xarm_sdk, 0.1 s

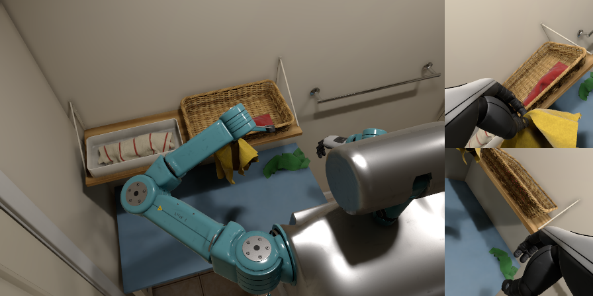R 374 -159 430, 1 0 -100, 95 33 1, 44, tips 15 17 124, 21 76 125, 4 77 125. L 418 173 610, 1 0 -100, -100 2 -1, 0, tips 16 -42 122, 22 -57 124, 3 -56 124. Base. Camera -192 346 1386, 60 -14 -79, -27 -96 -3
right.set_servo_cartesian([374.1, -158.6, 429.7, 179.4, 0.0, 109.0])
right.set_gripper_position(390)
right.move_thumb(14.9, 17.5, 123.9)
right.move_index(21.4, 76.4, 125.4)
right.move_middle(3.9, 76.6, 125.4)
left.set_servo_cartesian([417.7, 172.8, 610.3, -179.6, 0.0, -91.0])
left.set_gripper_position(0)
left.move_thumb(16.0, -42.2, 122.3)
left.move_index(21.6, -56.7, 124.4)
left.move_middle(3.2, -55.6, 123.9)
base.move(0.0, 0.0, 0.0)

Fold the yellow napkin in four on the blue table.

right.set_servo_cartesian([380.1, -158.7, 427.6, 179.7, -0.1, 109.0])
right.move_thumb(15.0, 17.3, 123.9)
right.move_index(21.3, 76.5, 125.4)
right.move_middle(3.9, 76.7, 125.4)
left.set_servo_cartesian([424.8, 172.9, 607.9, -180.0, 0.0, -91.0])
left.move_thumb(19.6, -72.2, 105.3)
left.move_index(19.5, -35.0, 114.0)
left.move_middle(4.5, -46.4, 119.0)
base.move(37.8, 0.0, 0.0)
